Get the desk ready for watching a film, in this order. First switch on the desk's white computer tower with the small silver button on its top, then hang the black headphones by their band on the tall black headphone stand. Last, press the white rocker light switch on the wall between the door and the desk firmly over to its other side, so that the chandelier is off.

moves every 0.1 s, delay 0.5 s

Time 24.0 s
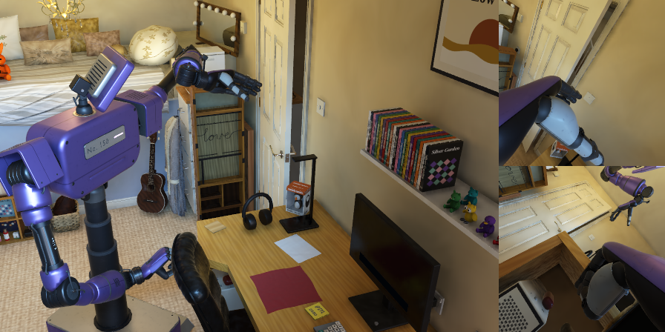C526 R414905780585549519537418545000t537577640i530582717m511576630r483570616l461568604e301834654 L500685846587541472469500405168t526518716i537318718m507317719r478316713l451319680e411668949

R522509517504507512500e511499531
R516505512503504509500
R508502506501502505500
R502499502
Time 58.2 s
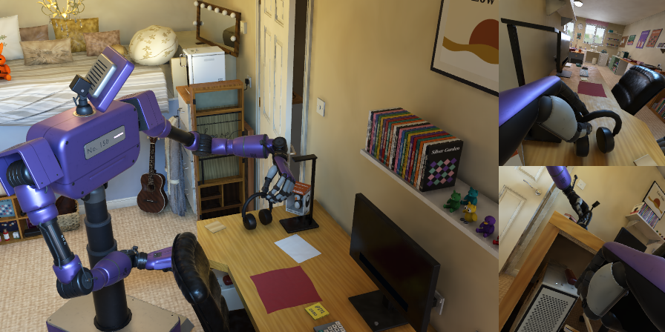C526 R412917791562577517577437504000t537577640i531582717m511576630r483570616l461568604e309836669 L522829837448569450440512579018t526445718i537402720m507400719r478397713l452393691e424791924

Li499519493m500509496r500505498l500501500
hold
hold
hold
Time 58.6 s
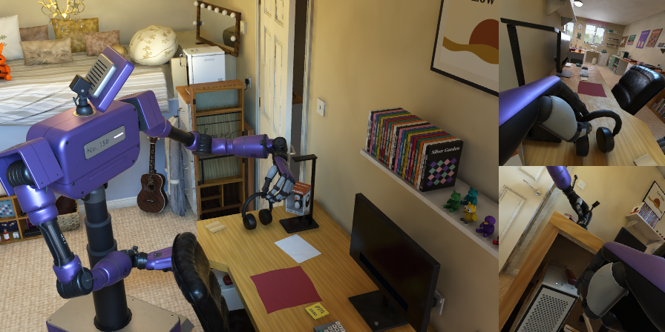C526 R412917791562577517577437504000t537577640i531582717m511576630r483570616l461568604e309836669 L522829837448569450440512579015t526443717i537403720m507401719r478405713l452403691e424792924

hold
hold
hold
hold
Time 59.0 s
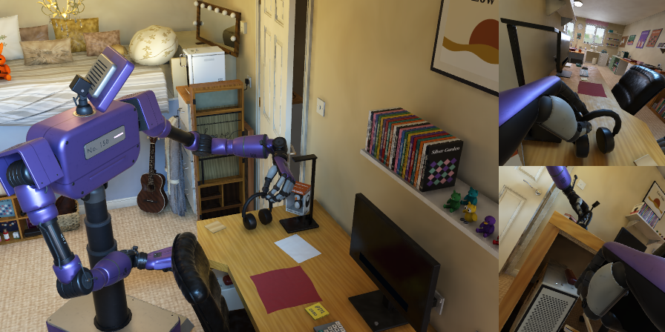C526 R412917791562577517577437504000t537577640i531582717m511576630r483570616l461568604e309836669 L522829837448569450440512579014t527442717i537403720m506402719r478406713l452405691e424792924

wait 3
L498492501500499500500
L498484501500498500500e508494498
L498474502500497499500
L497466504500496499500
L495462505500491500500e493497508
L494462505499486501500e483508507
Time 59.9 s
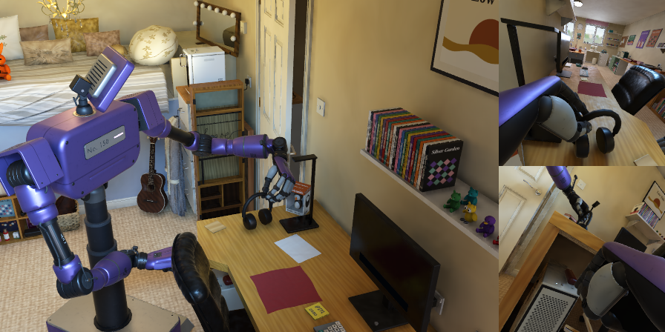C526 R412917791562577517577437504000t537577640i531582717m511576630r483570616l461568604e309836669 L522829837448569450440512579014t527442717i537403720m506402719r478406713l452405691e424792924

L493466505498484501500e478512508
L492471504498484501500t501468489i498520492
L493475503498484502500
L492477502497484502500
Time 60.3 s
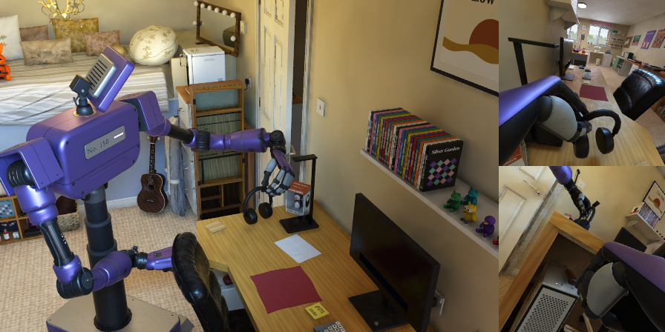C526 R412917791562577517577437504000t537577640i531582717m511576630r483570616l461568604e309836669 L521818837452571448436512576014t527442717i537403720m506402719r478407712l452405691e422788930

L492478502497485502500
L493479502498486501500
L494479501499486501500
L494479500499485502500
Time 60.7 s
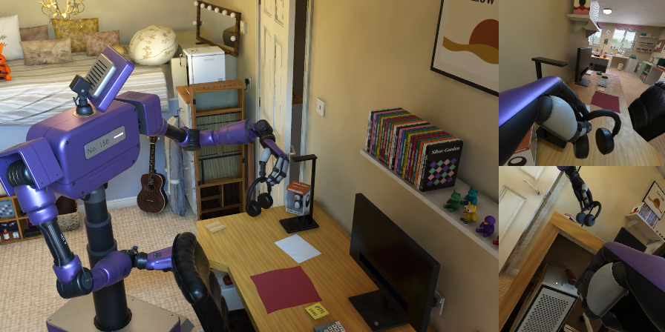C526 R412917791562577517577437504000t537577640i531582717m511576630r483570616l461568604e309836669 L520804838469571437418513556014t527442717i537403720m506402719r478407712l452405691e407790940

L495478499498485502500
L497478499499486501500
L500479498499486501500
L503478498499485500500
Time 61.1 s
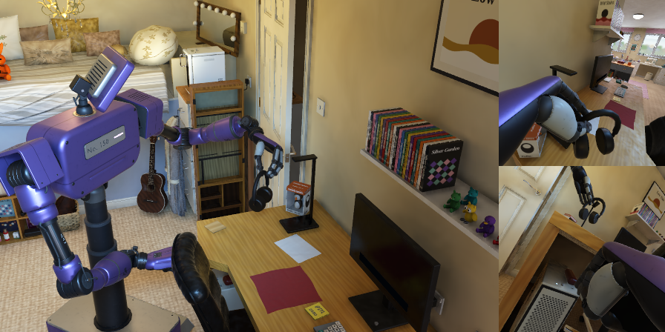C526 R412917791562577517577437504000t537577640i531582717m511576630r483570616l461568604e309836669 L519794839487571430406514531014t527442717i536403720m506402719r478407712l452405691e392791947

L506478497499485500500
L509477497500485501500
L514478497500486501500
L518479497500487500500
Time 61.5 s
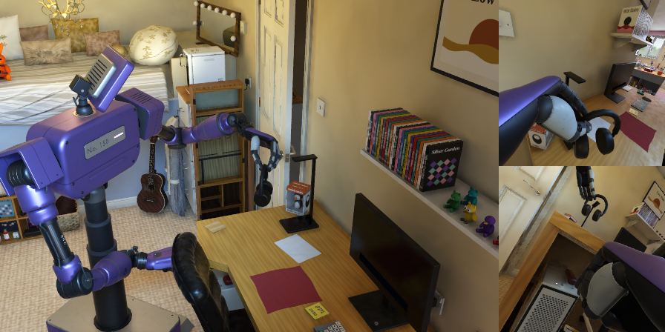C526 R412917791562577517577437504000t537577640i531582717m511576630r483570616l461568604e309836669 L519786839504570429401513508014t527442717i536403720m506402719r478407712l452405691e383792950

L518482498500488500500t500469489r501504499
L515483498500490500500
L512486499500492500500e532485494
L509489500499494499500e525488495
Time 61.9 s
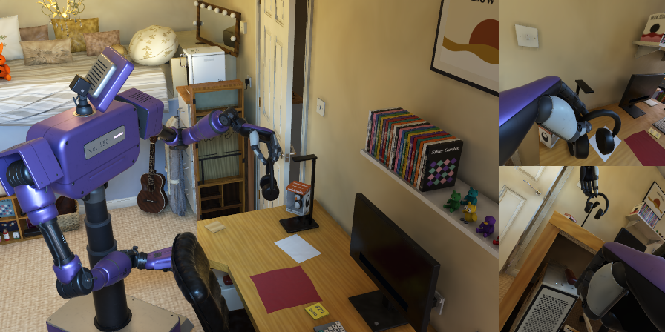C526 R412917791562577517577437504000t537577640i531582717m511576630r483570616l461568604e309836669 L524775839524569432403513478014t527442717i536402720m506402719r478407712l452405691e386793948

L504493501499497499500e517493495
hold
hold
L498499501499501499500
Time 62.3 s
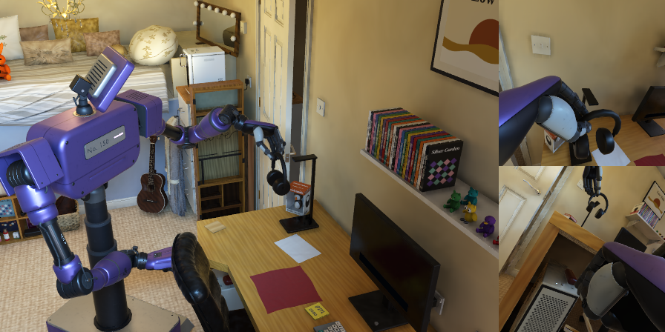C526 R412917791562577517577437504000t537577640i531582717m511576630r483570616l461568604e309836669 L532768838536570438409512460014t527442717i536402720m506402719r478407713l452405691e398789945

L499499501
hold
hold
hold
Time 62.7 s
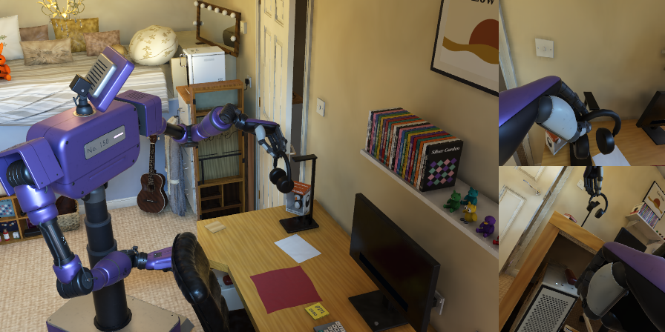C526 R412917791562577517577437504000t537577640i531582717m511576630r483570616l461568604e309836669 L535766838539570440411512456014t527442717i536403720m506402719r478407713l452405691e403787945

hold
hold
hold
hold
hold
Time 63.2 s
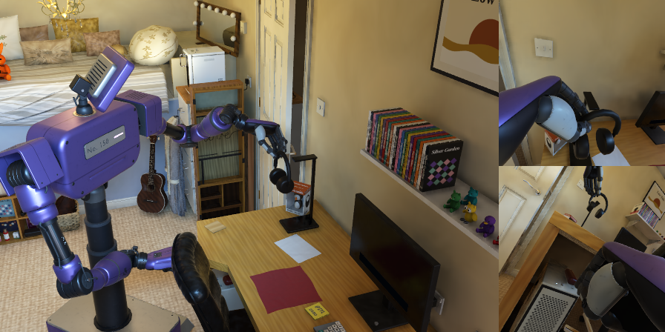C526 R412917791562577517577437504000t537577640i531582717m511576630r483570616l461568604e309836669 L535766838539569439411513457014t527442717i536402720m506402719r478407713l452405691e402787945

hold
hold
Lt499469490i499521492m501508497r501505498
hold
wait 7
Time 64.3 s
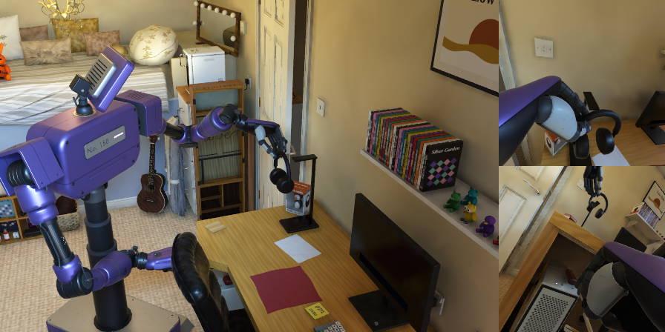C526 R412917791562577517577437504000t537577640i531582717m511576630r483570616l461568604e309836669 L535766838539569439411513457014t526442717i537403720m507402719r478407713l452405691e402787945

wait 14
L505498503
L514499506
L522499509
L526500511499501499500
L529498513498501498500
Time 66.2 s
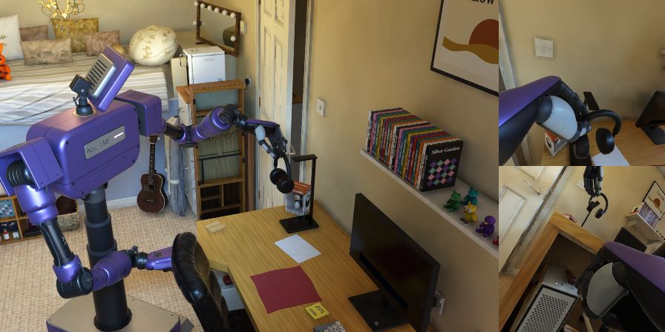C526 R412917791562577517577437504000t537577640i531582717m511576630r483570616l461568604e309836669 L535766838539569439411513457014t526442717i537403720m507402719r478407713l452405691e402787945

L531499513
L529500513e518492494
L524502511499499498500e516495493
L516505509e511503491
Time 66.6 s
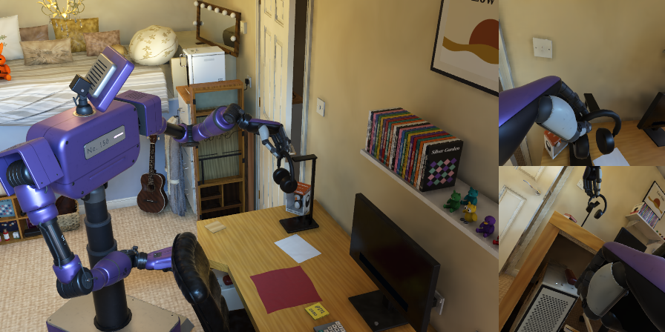C526 R412917791562577517577437504000t537577640i531582717m511576630r483570616l461568604e309836669 L541767840538570439410512457014t526442717i537403720m507402719r478407713l452405691e405785945

L509509507
L504509504
L500507502
L498504501
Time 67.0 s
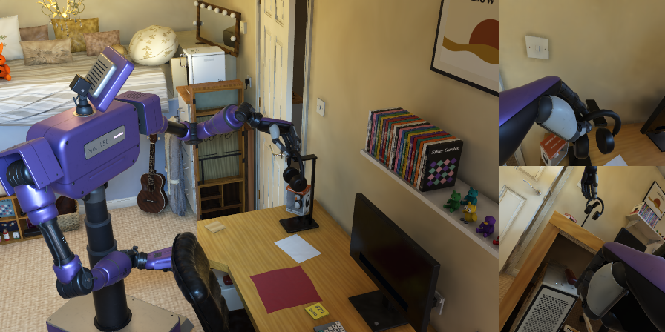C526 R412917791562577517578437504000t537577640i531582717m511576630r483570616l461568604e309836669 L554768844536569438409512460014t526442717i537403720m507402719r478407713l452405691e409781945

L498502501499499499500
hold
L498500501
hold
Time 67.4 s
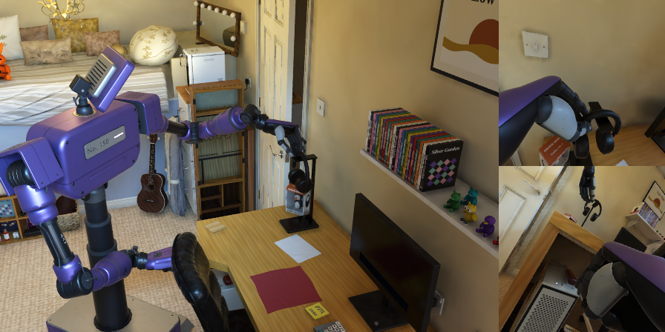C526 R412917791562577517578437504000t537577640i531582717m511576630r483570616l461568604e309836669 L560771846537569438409512460014t526442718i537403720m507402719r478407713l452405691e410781944

hold
hold
Lt498469489
hold
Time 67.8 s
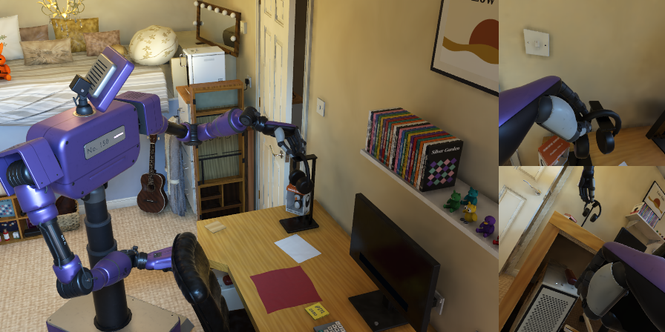C526 R412917791562577517577437504000t537577640i531582717m511576630r483570616l461568604e309836669 L560773846538568438410513459014t526442717i537403720m507402719r478407713l452405691e409783943

hold
hold
hold
hold
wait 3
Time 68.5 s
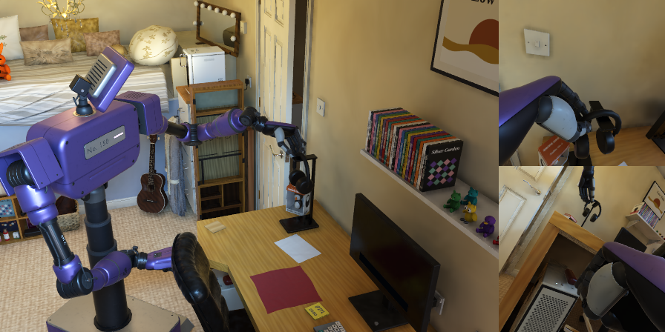C526 R412917791562577517577437504000t537577640i531582717m511576630r483570616l461568604e309836669 L560773846538568437410513459014t526442717i537403720m507402719r478407713l452405691e409784943

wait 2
Lt498480494i499514495m501505498r501503499
Lt499495499i500503499m500501500r500501500
Lt500501500i500499500m500499500r500499500l500499500
Lt500502500i500498500m500498500r500498500l500497500
Lt500503500i500497500m500496500r500496500l500496500
Lt500504500i500493500m500493500r500495500l500493500
